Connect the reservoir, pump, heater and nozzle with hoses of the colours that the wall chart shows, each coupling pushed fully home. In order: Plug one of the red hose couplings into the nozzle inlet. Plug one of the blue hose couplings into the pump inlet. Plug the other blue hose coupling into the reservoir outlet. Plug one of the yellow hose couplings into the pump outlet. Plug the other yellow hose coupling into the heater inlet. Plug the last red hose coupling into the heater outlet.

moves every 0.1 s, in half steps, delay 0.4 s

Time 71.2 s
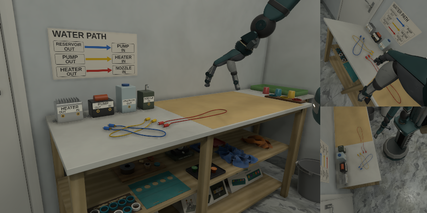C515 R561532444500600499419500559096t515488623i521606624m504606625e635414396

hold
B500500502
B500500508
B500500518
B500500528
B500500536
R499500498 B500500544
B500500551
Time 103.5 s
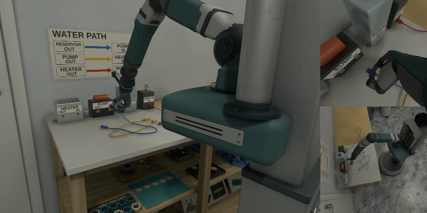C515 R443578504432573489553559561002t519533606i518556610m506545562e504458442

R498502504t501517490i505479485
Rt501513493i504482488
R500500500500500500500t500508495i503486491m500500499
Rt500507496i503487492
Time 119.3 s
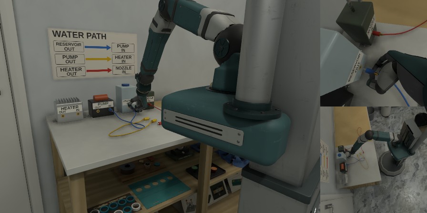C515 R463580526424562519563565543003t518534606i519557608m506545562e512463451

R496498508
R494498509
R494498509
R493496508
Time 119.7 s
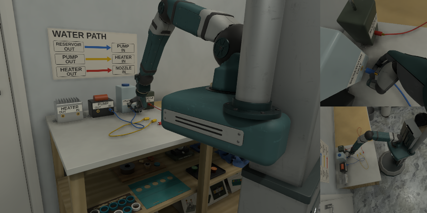C515 R462581528424562519563565543003t518534606i519557608m506545562e512465452

R494494509t502511495i502488493
R494494509t503513494i502487492
Rt503515492i502485490
Rt504516491i502483488
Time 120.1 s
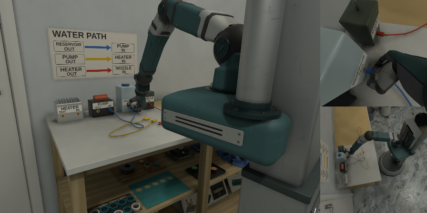C515 R461581529424562519563565543003t518534606i519558608m506545562e512466452

R494494505t504518490i502481487
Rt505519489i503480486
R490496507i504481487
R487494510
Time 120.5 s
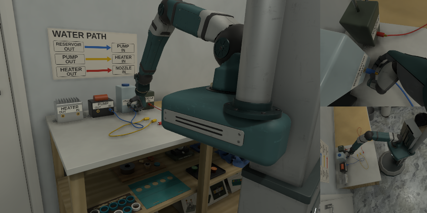C515 R461581530424562519563565542003t517534606i520558609m506545562e512466452

R484494512
R484494515
R483494518503498500500
R483492518t503518490
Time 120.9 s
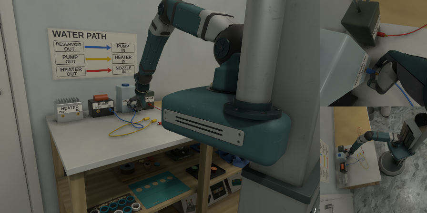C515 R461581530424562519563565542002t517534606i518558608m506545562e512466452

R487494513
hold
hold
R494498505
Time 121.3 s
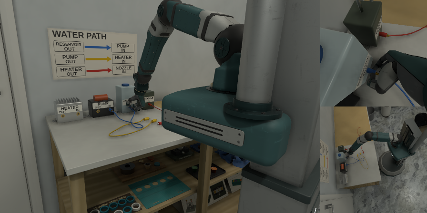C515 R460581531424562519563565542002t517535605i518558608m506545562e511467452

R500500500500500500500
R500500497
R502500499
R502500499
hold
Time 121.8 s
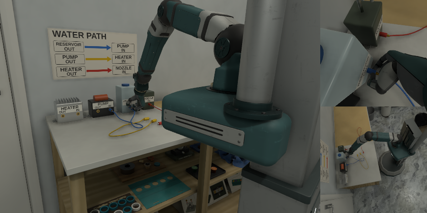C515 R460581531424562519563565543002t517535605i518558608m506545562e511467452

Rt501515492i503484490
Rt501512494i503486492
Rt501509495i502489494
R498500501t500503498i500496498
Rt500499500i500501500
